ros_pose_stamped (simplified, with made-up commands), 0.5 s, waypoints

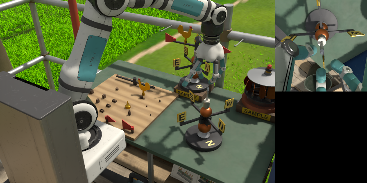R 542 -236 311, 0 0 -100, -7 -100 0, 35, tips 0 -25 147, 112 -36 130, 15 20 147, -15 21 147, -112 -37 130. Base. Camera -421 -590 901, 68 49 -54, 56 -83 -5
pose: {position: {x: 0.5416, y: -0.2365, z: 0.3107}, orientation: {x: -0.999, y: 0.035, z: 0.000, w: 0.002}}
gripper: {position: 0.0345}
thumb: {thumb_x: 0.0000, thumb_y: -0.0250, thumb_z: 0.1469}
index: {index_x: 0.1115, index_y: -0.0364, index_z: 0.1304}
middle: {middle_x: 0.0151, middle_y: 0.0203, middle_z: 0.1472}
ring: {ring_x: -0.0151, ring_y: 0.0206, ring_z: 0.1469}
little: {little_x: -0.1124, little_y: -0.0367, little_z: 0.1295}
base: {forward: 0.0000, left: 0.0000, turn_left: 0.000}

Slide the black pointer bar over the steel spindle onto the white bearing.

pose: {position: {x: 0.5807, y: -0.1849, z: 0.2660}, orientation: {x: -0.958, y: -0.286, z: 0.001, w: 0.001}}
gripper: {position: 0.0346}
thumb: {thumb_x: 0.0000, thumb_y: -0.0256, thumb_z: 0.1469}
index: {index_x: 0.1129, index_y: -0.0369, index_z: 0.1290}
middle: {middle_x: 0.0151, middle_y: 0.0201, middle_z: 0.1472}
ring: {ring_x: -0.0149, ring_y: 0.0204, ring_z: 0.1469}
little: {little_x: -0.1119, little_y: -0.0363, little_z: 0.1299}
base: {forward: -0.0001, left: 0.0001, turn_left: 0.000}
